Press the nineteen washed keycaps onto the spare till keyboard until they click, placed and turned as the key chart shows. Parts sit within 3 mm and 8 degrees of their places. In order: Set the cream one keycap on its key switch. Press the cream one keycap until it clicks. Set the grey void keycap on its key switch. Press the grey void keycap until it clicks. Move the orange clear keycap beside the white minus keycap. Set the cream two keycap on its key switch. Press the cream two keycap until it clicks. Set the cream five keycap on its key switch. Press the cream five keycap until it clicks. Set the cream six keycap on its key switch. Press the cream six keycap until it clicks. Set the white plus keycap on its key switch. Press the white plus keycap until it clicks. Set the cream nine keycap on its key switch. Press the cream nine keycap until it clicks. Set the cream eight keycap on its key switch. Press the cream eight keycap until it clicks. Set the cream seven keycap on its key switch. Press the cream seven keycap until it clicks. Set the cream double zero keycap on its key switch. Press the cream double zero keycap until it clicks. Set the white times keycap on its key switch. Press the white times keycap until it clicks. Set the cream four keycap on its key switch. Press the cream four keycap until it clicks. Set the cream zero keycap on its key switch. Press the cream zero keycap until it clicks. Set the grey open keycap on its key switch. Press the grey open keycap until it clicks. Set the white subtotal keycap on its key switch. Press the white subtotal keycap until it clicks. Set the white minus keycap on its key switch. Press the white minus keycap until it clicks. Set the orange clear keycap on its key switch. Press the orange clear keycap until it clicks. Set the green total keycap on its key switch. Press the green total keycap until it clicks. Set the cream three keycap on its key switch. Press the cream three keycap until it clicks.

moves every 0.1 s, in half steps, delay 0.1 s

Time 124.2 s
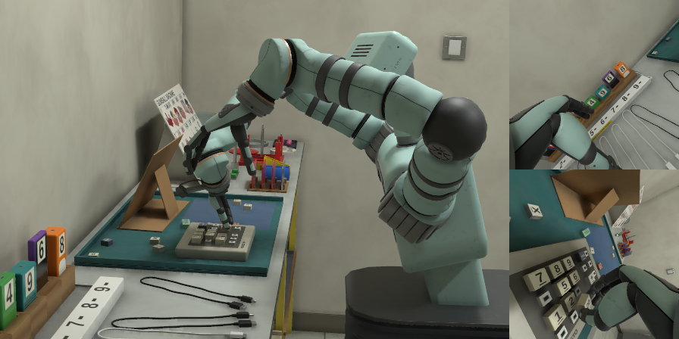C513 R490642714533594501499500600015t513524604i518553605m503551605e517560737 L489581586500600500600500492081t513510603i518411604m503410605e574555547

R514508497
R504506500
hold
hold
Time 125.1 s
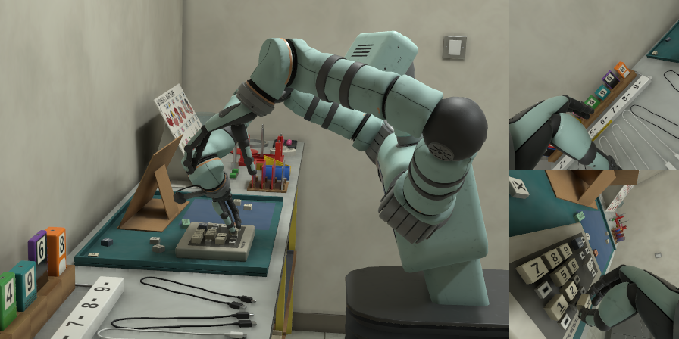C513 R492644712542591499510496599015t513524604i518553605m503551605e514563734 L489581586500600500600500492081t513510603i518411604m503410605e574555547

R502508501505500484500
R502508501
R503506502
R503506502
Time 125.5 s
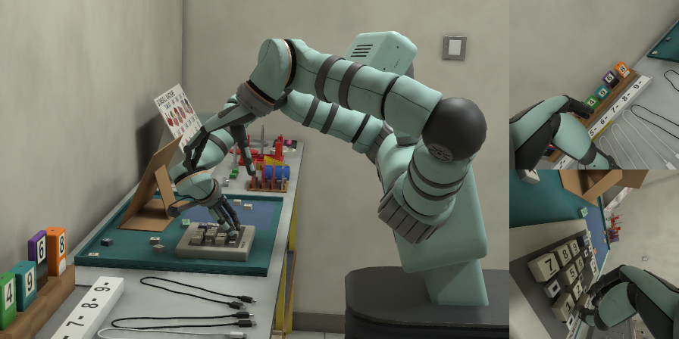C513 R492646712552585503510491599015t513524604i518553605m503551605e512566728 L489581586500600500600500492081t513510603i518411604m503410605e575555547

hold
R502500501
hold
hold
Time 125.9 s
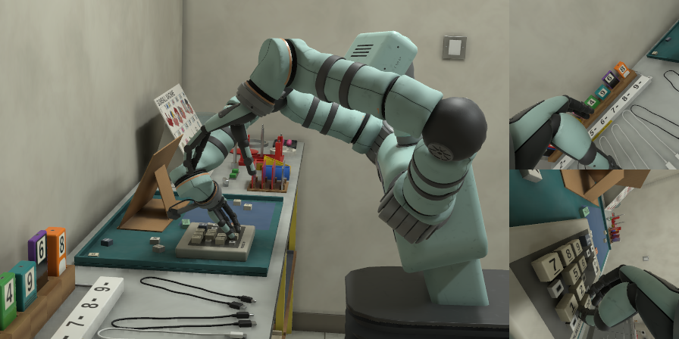C513 R492647712552585503510491599015t513524604i518553605m503551605e512567728 L489581586500600500600500492081t513510603i518411604m503410605e575555547

Rt500507498i499494498m500499499
R502498501502500501500t500502500i500498500m500499500
R502498501503500499500t500499500i500501500m500501500
Rt500499500i500501500m500502500
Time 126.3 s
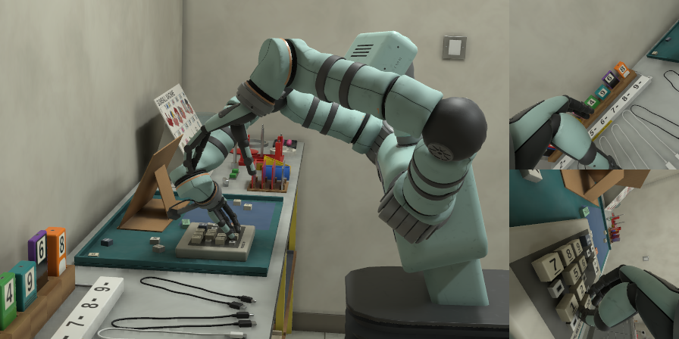C513 R492647712552585503510491599016t513524604i518553605m503552605e512567728 L489581586500600500600500492081t513510603i518411604m503410605e575555547

R503496502500498500500t500498500i500502500m500503500
R503492502502498501500t500498500i500502500m500503500
R502484501504498500500t500496500i500504500m500504500
R501476503508496498500t500497500m500505500
